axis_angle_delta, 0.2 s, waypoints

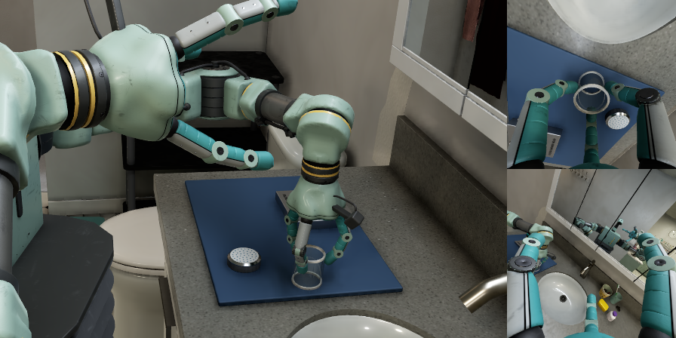R 395 -104 487, 71 70 -7, 70 -71 -1, 142, tips 0 -82 147, 71 41 147, -71 41 147. L 499 275 60, 0 0 -100, -36 -93 0, 46, tips 0 31 146, 27 -16 146, -27 -16 146. Base. Camera 441 -700 675, -4 90 -43, 99 8 6

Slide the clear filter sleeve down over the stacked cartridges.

right position: 0.0 0.0 0.0
left position: 0.1 1.0 3.2; gripper: 3.1; thumb: 0.0 -1.2 -0.4; index: -1.6 0.9 -0.6; middle: 1.6 0.9 -0.6
base: 0.0 0.0 0.0
